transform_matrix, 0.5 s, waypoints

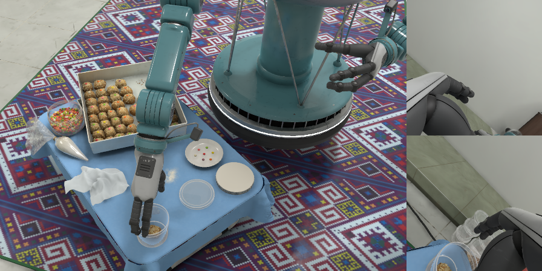R 645 -194 106, 1 0 -100, 100 2 1, 96, tips 16 -11 123, 21 104 124, 4 104 125. L 371 97 358, 31 -95 2, -95 -31 -1, 96, tips 15 12 123, 21 -106 124, 4 -106 125. Camera 1102 39 851, -67 -18 -72, -28 96 2
right matrix: -0.017 1.000 0.007 0.645 1.000 0.017 0.001 -0.194 0.001 0.007 -1.000 0.106; gripper: 0.096; thumb: 0.016 -0.011 0.123; index: 0.021 0.104 0.124; middle: 0.004 0.104 0.125
left matrix: -0.016 -0.951 0.310 0.371 0.012 -0.310 -0.951 0.097 1.000 -0.011 0.017 0.358; gripper: 0.096; thumb: 0.015 0.012 0.123; index: 0.021 -0.106 0.124; middle: 0.004 -0.106 0.125

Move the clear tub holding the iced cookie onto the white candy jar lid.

right matrix: 0.046 0.996 0.073 0.648 0.999 -0.046 0.000 -0.200 0.003 0.073 -0.997 0.060; gripper: 0.094; thumb: 0.015 -0.008 0.124; index: 0.021 0.101 0.125; middle: 0.004 0.101 0.125
